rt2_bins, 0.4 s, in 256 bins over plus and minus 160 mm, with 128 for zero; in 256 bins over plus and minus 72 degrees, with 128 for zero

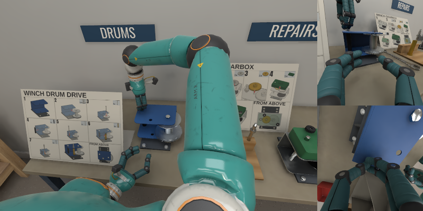R 567 -133 146, -1 0 -100, -97 -25 1, 0, tips 0 -8 144, 12 -2 142, -12 -2 143. L 378 -124 74, 79 -61 0, -61 -79 0, 38, tips 0 28 145, 12 -27 147, -12 -27 146. Base. Camera -11 -182 648, 75 -4 -66, -10 -99 -6

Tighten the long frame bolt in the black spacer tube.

0 128 128 128 128 128 128 206 128 108 133 128 150 132 128 150 133 128 128 128 128 128 128 178 128 128 128 128 128 128 128 128 128 128 128 128
